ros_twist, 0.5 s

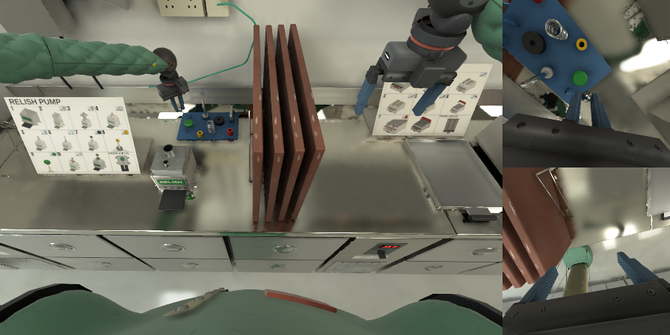R 507 -270 1346, 0 0 -100, 0 -100 0, 110. L 901 329 1005, 1 0 -100, -60 80 0, 18. Base. Camera 138 1 1650, 58 1 -82, 2 -100 0

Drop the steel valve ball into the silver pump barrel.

right_twist: {linear: {x: 0.001, y: 0.001, z: 0.000}, angular: {x: 0.00, y: 0.00, z: 0.00}}
right_gripper: {position: 0.110}
left_twist: {linear: {x: -0.219, y: -0.016, z: 0.095}, angular: {x: 0.00, y: 0.00, z: 0.00}}
left_gripper: {position: 0.000}
cmd_vel: {linear: {x: 0.000, y: 0.000}, angular: {z: 0.000}}
